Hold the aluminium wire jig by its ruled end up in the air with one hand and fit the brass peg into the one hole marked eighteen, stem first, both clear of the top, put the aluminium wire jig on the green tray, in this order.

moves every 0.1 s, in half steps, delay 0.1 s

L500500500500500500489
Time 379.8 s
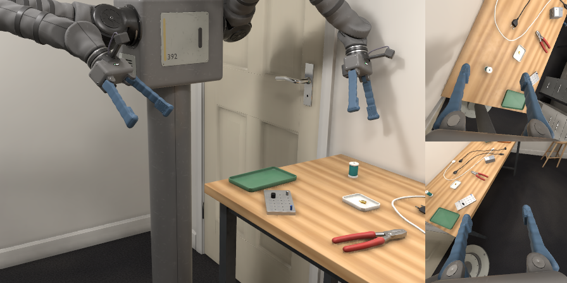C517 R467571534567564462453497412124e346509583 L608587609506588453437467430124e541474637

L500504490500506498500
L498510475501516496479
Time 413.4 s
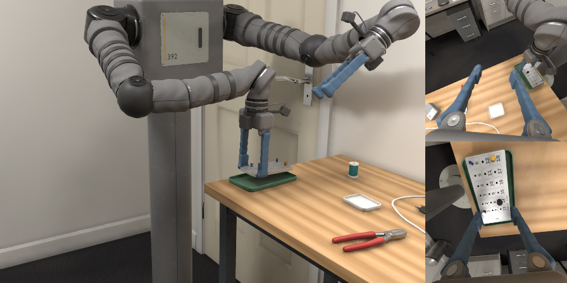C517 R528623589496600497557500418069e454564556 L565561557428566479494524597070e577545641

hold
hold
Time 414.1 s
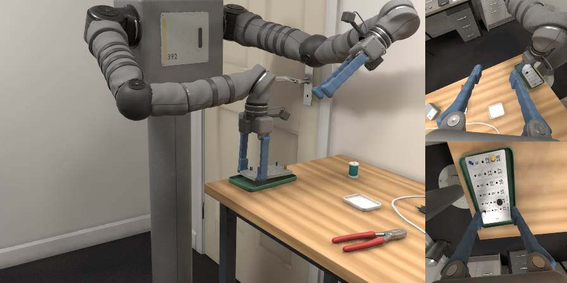C517 R527626589496600498557500418069e453566557 L565561557428566479494524597070e577545641

R500516500
hold
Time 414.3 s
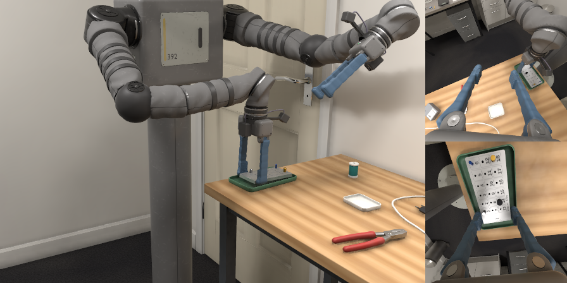C517 R527628588497600497558500418069e453568557 L565561557428566479494524597070e577545641

R500504502502500500510
R500502500500500500503
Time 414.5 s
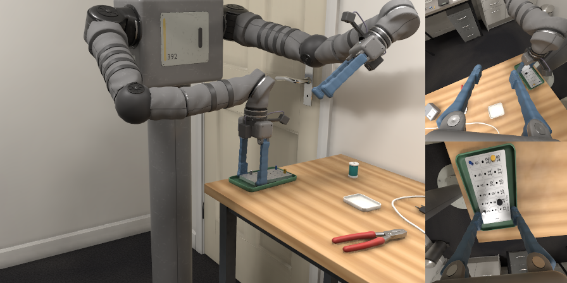C517 R527629589497600498558500418069e453568557 L565561557428566479494524597070e577545641

R500500500
R500496500
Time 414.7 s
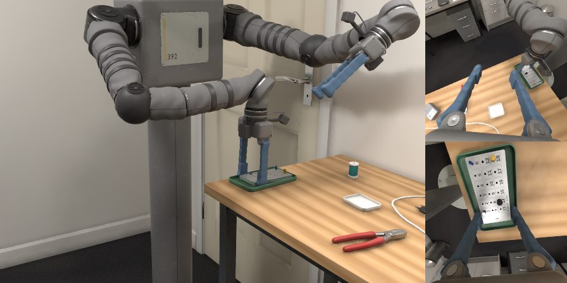C517 R527629589497600498558500418069e453568557 L565561557428566479494524597070e577545641

R500494500
R500490500
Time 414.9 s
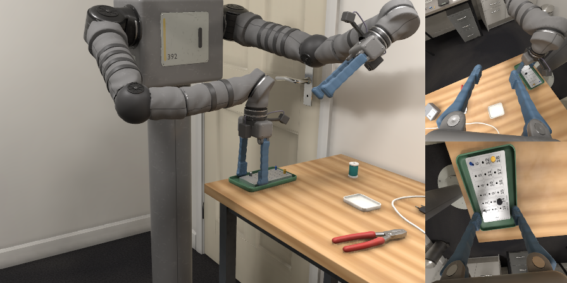C517 R527628589497600498558500418072e453568557 L565561557428566479494524597070e577545641

R500490500
R500490500
